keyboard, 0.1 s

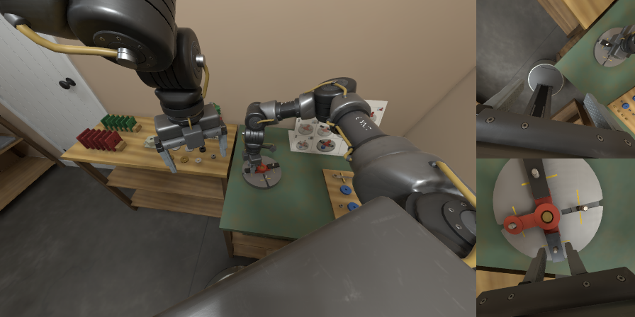R 64 609 470, 0 100 0, 23 0 -97, 35. L -93 285 246, 0 100 0, 92 0 40, 110. Base. Camera 674, 0 76 65, 100 0 0

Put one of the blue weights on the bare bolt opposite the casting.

R> d8 r10 s2
